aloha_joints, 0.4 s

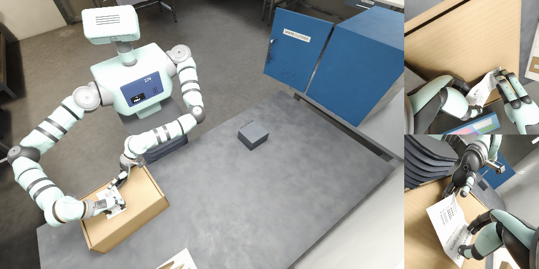R joints 49 79 -47 89 -83 85 82, 457 -341 141, 0 0 -100, 7 100 0, 33, tips 13 16 104, 18 62 105, 4 62 105. L joints 76 -1 -71 83 -149 50 29, 384 -318 178, 38 -92 2, 18 10 98, 17, tips 13 -26 105, 18 -60 103, 4 -52 105. Torso joints 295. Base. Camera 884 -138 925, -54 28 -79, 54 84 -7
[1.320, -0.019, -1.233, 1.442, -2.606, 0.869, 0.507, 0.21, 0.013, -0.026, 0.105, 0.018, -0.060, 0.103, 0.004, -0.052, 0.105, 0.859, 1.373, -0.826, 1.556, -1.447, 1.477, 1.435, 0.41, 0.013, 0.016, 0.104, 0.018, 0.062, 0.105, 0.004, 0.062, 0.105, 0.295, 0.000, 0.000, 0.000]

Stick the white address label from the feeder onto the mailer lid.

[1.320, -0.019, -1.233, 1.442, -2.606, 0.869, 0.507, 0.16, 0.013, -0.026, 0.105, 0.018, -0.052, 0.103, 0.004, -0.052, 0.105, 0.850, 1.372, -0.827, 1.557, -1.446, 1.468, 1.433, 0.41, 0.013, 0.016, 0.104, 0.018, 0.062, 0.105, 0.004, 0.062, 0.105, 0.295, 0.000, 0.000, 0.000]
